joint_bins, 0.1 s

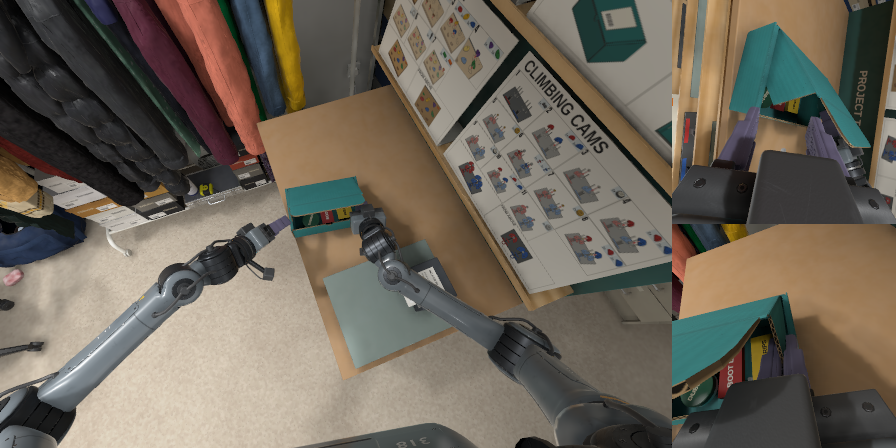R joints 10 23 -50 90 29 -36 32, 567 -136 95, 86 4 -51, 2 -100 -4, 6. L joints 21 48 -54 106 -18 -21 114, 502 110 150, 58 -57 -59, 9 -67 74, 54. Torso joints 769. Base. Head -9 69. Camera 215 -8 856, 36 -5 -93, -15 -99 0

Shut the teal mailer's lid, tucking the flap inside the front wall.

128 128 128 128 128 128 128 0 131 129 133 116 113 158 143 156 128 128 128 128 128 128
